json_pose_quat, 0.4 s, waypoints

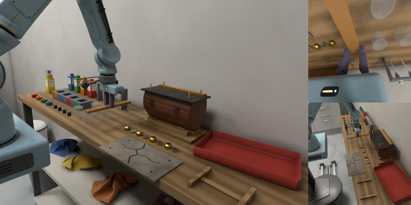R 483 49 85, 0 1 -100, 0 100 1, 23. Base. Camera -27 -654 350, 72 63 -28, 67 -74 5
{"arm": {"position": [0.483, 0.049, 0.085], "rotation": [0.001, 0.001, -1.000, -0.003], "gripper": 0.023}, "base": [0.000, 0.000, 0.000]}

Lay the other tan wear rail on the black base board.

{"arm": {"position": [0.490, 0.032, 0.205], "rotation": [0.000, 0.064, -0.998, -0.002], "gripper": 0.000}}
